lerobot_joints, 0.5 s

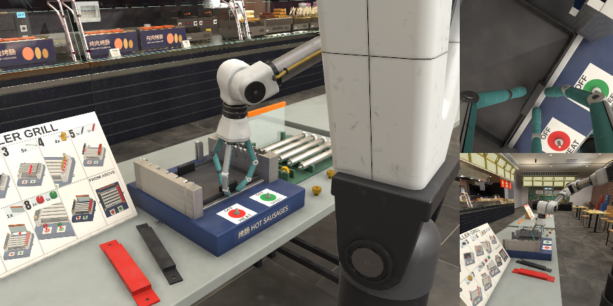R joints 67 64 -101 115 59 -64 -113, 486 -328 857, 11 -2 -99, -99 12 -11, 33, tips 0 -25 199, 19 11 199, -19 11 199. Torso joints 489. Base. Camera -98 399 1326, 58 -73 -37, -78 -62 -2
{"j1.pos": 66.9, "j2.pos": 64.5, "j3.pos": -100.9, "j4.pos": 115.3, "j5.pos": 58.9, "j6.pos": -64.4, "j7.pos": -113.0, "grip.pos": 19, "thumb_x.pos": 0.0, "thumb_y.pos": -24.8, "thumb_z.pos": 199.0, "index_x.pos": 18.7, "index_y.pos": 11.0, "index_z.pos": 199.3, "middle_x.pos": -18.6, "middle_y.pos": 11.1, "middle_z.pos": 199.5, "t1.pos": 488.6, "forward.pos": 0.0, "left.pos": 0.0, "turn_left.pos": 0.0}

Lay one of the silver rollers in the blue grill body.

{"j1.pos": 69.5, "j2.pos": 66.6, "j3.pos": -98.8, "j4.pos": 118.9, "j5.pos": 61.8, "j6.pos": -68.7, "j7.pos": -109.6, "grip.pos": 25, "thumb_x.pos": 0.0, "thumb_y.pos": -28.7, "thumb_z.pos": 199.3, "index_x.pos": 25.0, "index_y.pos": 14.6, "index_z.pos": 199.3, "middle_x.pos": -24.9, "middle_y.pos": 14.3, "middle_z.pos": 199.5, "t1.pos": 488.7, "forward.pos": 0.0, "left.pos": 0.0, "turn_left.pos": 0.0}
